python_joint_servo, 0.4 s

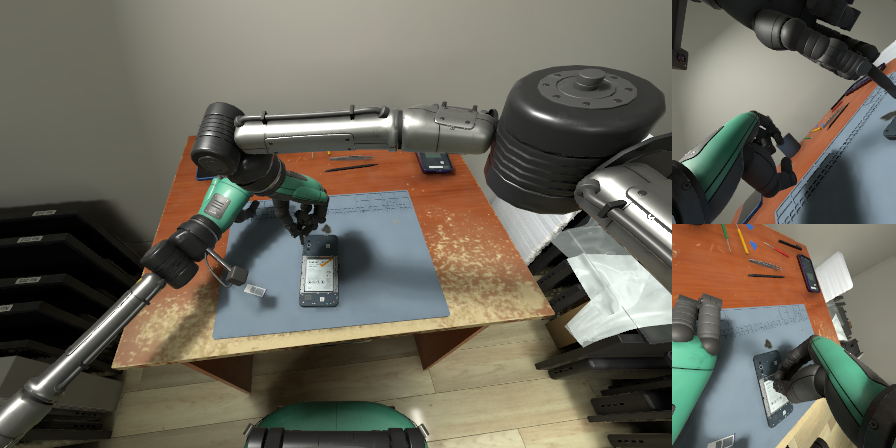R joints 96 -1 -98 81 74 -106 127, 446 66 851, -25 1 -97, 63 -75 -18, 0, tips 16 36 125, 21 47 122, 4 52 123, -9 33 67, -19 34 62. L joints 4 39 -20 110 -20 -3 45, 555 163 822, 74 -24 -63, -53 37 -76, 11, tips 17 -29 106, 18 -65 108, 7 -44 74, -10 -40 66, -21 -39 60. Torso joints 217. Base. Head 0 44. Camera 148 0 1258, 60 0 -80, 0 -100 0
right.servo_j([1.672, -0.023, -1.718, 1.409, 1.289, -1.851, 2.219])
right.gripper.move(0.000)
right.move_thumb(0.016, 0.036, 0.125)
right.move_index(0.021, 0.047, 0.122)
right.move_middle(0.004, 0.052, 0.123)
right.move_ring(-0.009, 0.033, 0.067)
right.move_little(-0.019, 0.034, 0.062)
left.servo_j([0.073, 0.676, -0.343, 1.911, -0.342, -0.058, 0.791])
left.gripper.move(0.011)
left.move_thumb(0.017, -0.029, 0.106)
left.move_index(0.018, -0.065, 0.108)
left.move_middle(0.007, -0.044, 0.074)
left.move_ring(-0.010, -0.040, 0.066)
left.move_little(-0.021, -0.039, 0.060)
torso.move(0.217)
base.move(0.000, 0.000, 0.000)
head.move(0.003, 0.766)

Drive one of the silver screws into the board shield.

right.servo_j([1.662, -0.023, -1.710, 1.395, 1.298, -1.866, 2.257])
right.move_thumb(0.015, 0.041, 0.123)
right.move_index(0.021, 0.046, 0.121)
right.move_middle(0.004, 0.050, 0.122)
right.move_ring(-0.009, 0.032, 0.068)
right.move_little(-0.019, 0.033, 0.063)
left.move_thumb(0.017, -0.028, 0.106)
head.move(0.004, 0.766)
